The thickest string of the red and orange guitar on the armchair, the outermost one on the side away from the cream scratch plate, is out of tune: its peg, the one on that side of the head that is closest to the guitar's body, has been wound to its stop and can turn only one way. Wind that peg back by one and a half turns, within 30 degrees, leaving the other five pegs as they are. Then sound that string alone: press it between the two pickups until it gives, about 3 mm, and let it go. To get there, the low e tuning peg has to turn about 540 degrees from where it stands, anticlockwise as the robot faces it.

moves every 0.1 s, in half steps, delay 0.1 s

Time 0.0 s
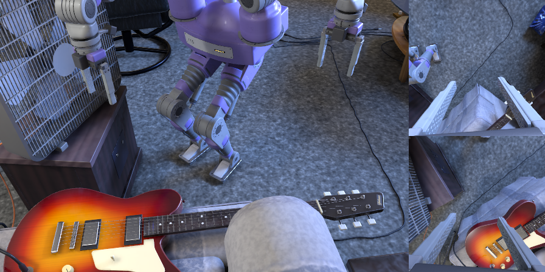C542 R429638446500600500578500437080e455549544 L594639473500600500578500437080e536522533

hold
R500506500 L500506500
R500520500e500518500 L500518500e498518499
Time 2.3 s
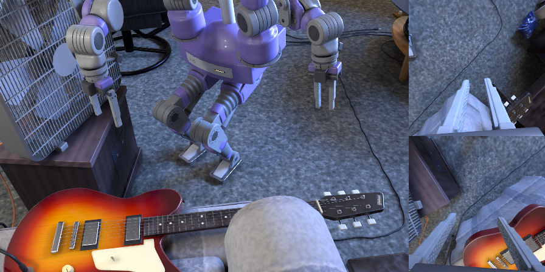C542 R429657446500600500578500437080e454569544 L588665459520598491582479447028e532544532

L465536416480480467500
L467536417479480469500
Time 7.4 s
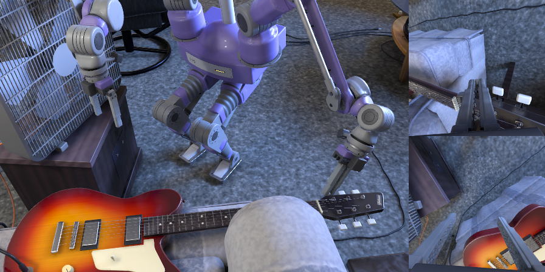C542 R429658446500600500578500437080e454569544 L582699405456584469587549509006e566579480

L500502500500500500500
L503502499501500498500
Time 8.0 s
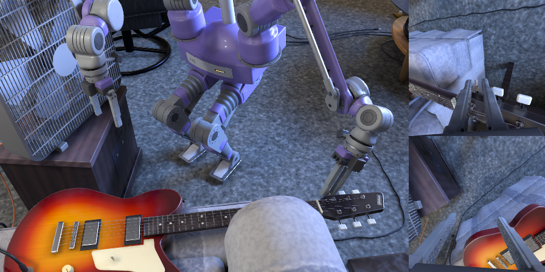C542 R429658446500600500578500437080e454569544 L582699405461587470590543509018e564578480

L504502502507500442500
L504500500506500437500
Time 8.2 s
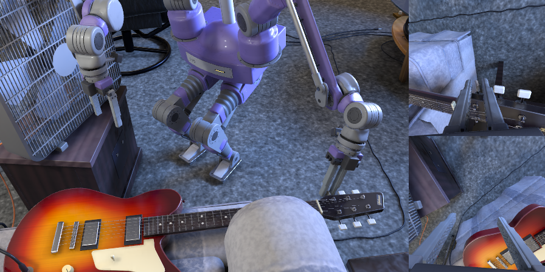C542 R429658446500600500578500437080e454569544 L582700405478593472596526510018e558574482

L504500500505500434500
L503498499505500434500
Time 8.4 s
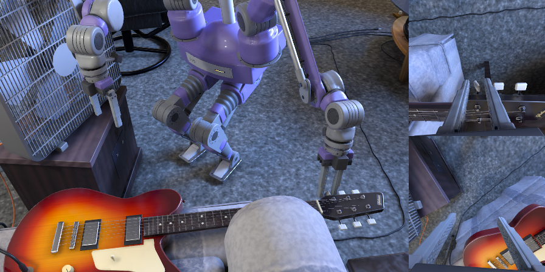C542 R429658446500600500578500437080e454569544 L583700405506597475599497510028e548570483

L503498499506500437500
L503498499506500437500
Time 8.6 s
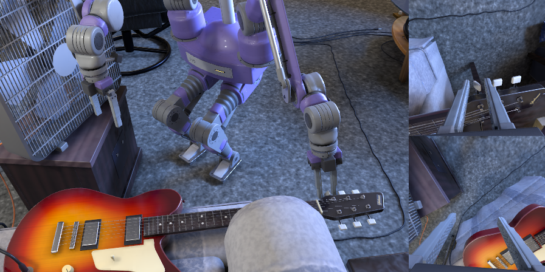C542 R429658446500600500578500437080e454569544 L583699405529593477596473509028e543571483

L504500500505498434500
L502498501505498434500
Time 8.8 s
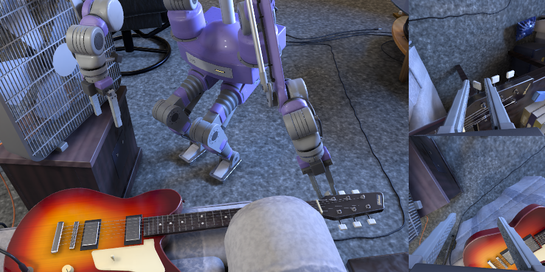C542 R429658446500600500578500437080e454569544 L583699405544587479590457509028e540573481

L502498501506500439500
L502498501506500443500
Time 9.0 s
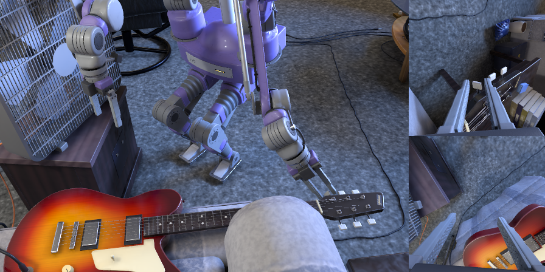C542 R429658446500600500578500437080e454569544 L583699405568571481573432507028e533581476

L502498501504498456500
L500500500502498470487
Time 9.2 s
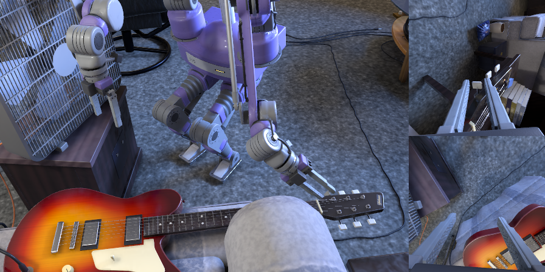C542 R429658446500600500578500437080e454569544 L584699405581556482558419506028e530588473

L500500500502500486500
hold
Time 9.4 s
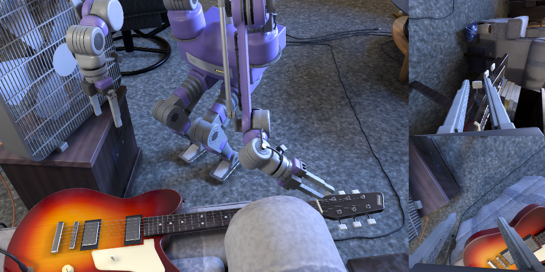C542 R429658446500600500578500437080e454569544 L584699405585550483551414506028e529590472

hold
hold
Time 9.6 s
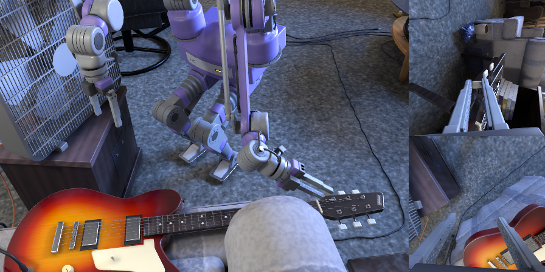C542 R429658446500600500578500437080e454569544 L584698405586548483550413505018e529591471

L500502500500500511500
L500502500497500521495
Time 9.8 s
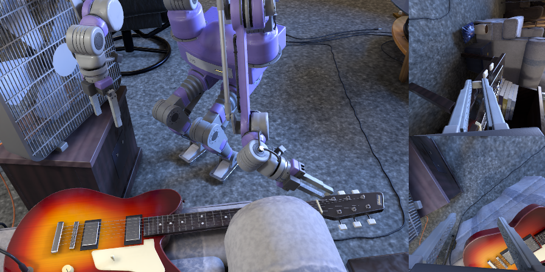C542 R429658446500600500578500437080e454569544 L584698405586548483550413505019e529591471

L500504500497500536500
L500504500496500549500
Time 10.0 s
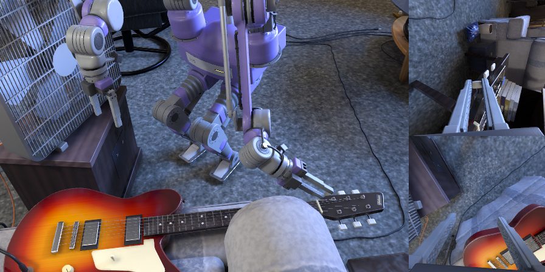C542 R429658446500600500578500437080e454569544 L584699405580557482559419506019e531584474

L499504502495500555500
L497504501495500559500
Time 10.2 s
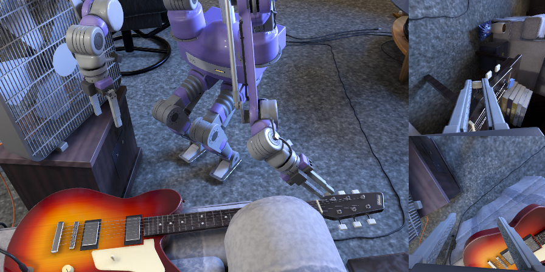C542 R429658446500600500578500437080e454569544 L584699405571568481570429507019e533581476

L497506501494498561500
L497504501495498559500
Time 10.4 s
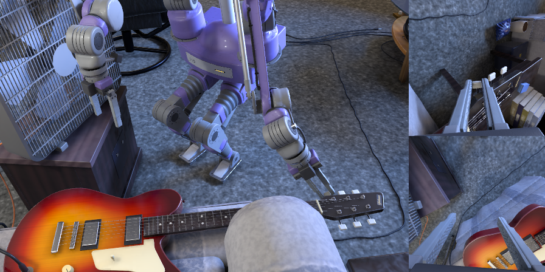C542 R429658446500600500578500437080e454569544 L583699405549585479587452509019e540572482

L497504501494500557500
L497504501495500550500
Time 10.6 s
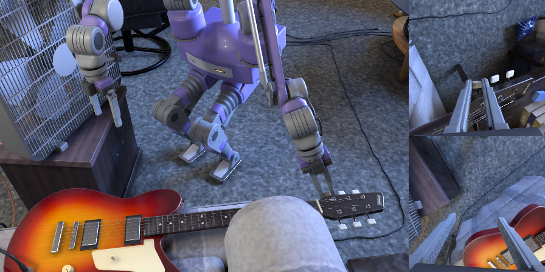C542 R429658446500600500578500437080e454569544 L583699405534591477594468509019e542571483

L497502501498500539500
L498502499499500526510
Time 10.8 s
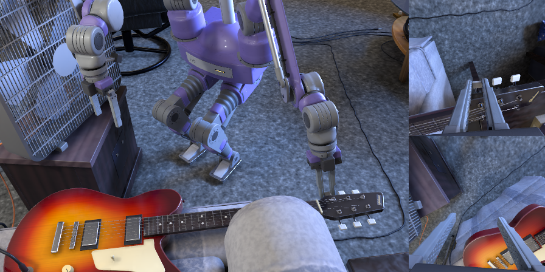C542 R429658446500600500578500437080e454569544 L583699405515596475599487510019e547570484

L498502499498500514509
hold
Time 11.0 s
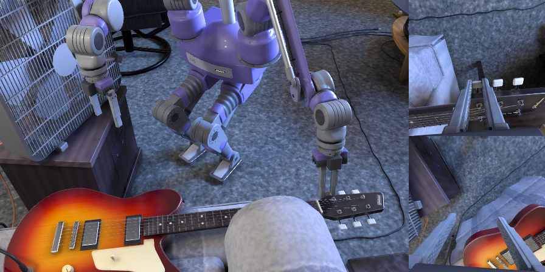C542 R429658446500600500578500437080e454569544 L583699405503597474599499510019e550570484

L500502500
L502500501501500498500
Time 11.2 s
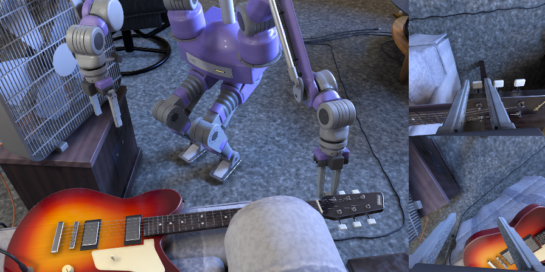C542 R429658446500600500578500437080e454569544 L582699405502596474599500510028e550570484

L502500501502500490500
L502500501503500479500
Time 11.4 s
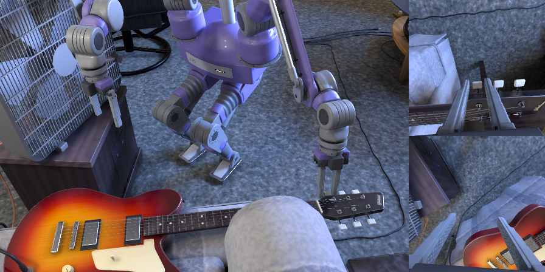C542 R429658446500600500578500437080e454569544 L583699405503596474599500510028e550570484

L500502500505500465500
L502502501506498452500
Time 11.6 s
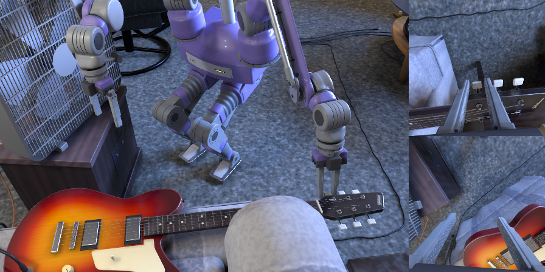C542 R429658446500600500578500437080e454569544 L583699405513596475599489510028e547570483

L502500501506500443500
L504498500506500439500
